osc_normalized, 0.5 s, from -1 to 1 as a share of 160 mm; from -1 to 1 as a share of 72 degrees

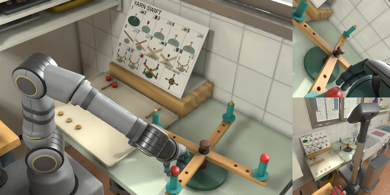R 297 -279 192, -1 -2 -100, 100 -1 -1, 34, tips 13 16 105, 18 62 105, 4 63 105. Base. Camera -265 -717 991, 57 56 -61, 70 -72 0

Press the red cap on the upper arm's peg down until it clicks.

[-0.003, -0.007, 0.069, 0.004, -0.004, 0.000, 0.83, 0.006, 0.149, -0.029, -0.006, -0.098, -0.011, 0.000, -0.079, -0.011, 0.000, 0.000, 0.000]
